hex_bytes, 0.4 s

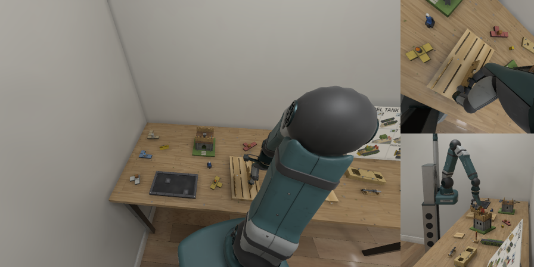R 242 668 334, -16 80 -58, 21 60 77, 0, tips 35 37 105, 20 35 106, 6 43 74. Base. Camera 1552, 0 71 70, 100 0 0

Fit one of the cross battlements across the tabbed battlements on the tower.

B2399752F8157F6800FF9800800800800800800800800800800800800
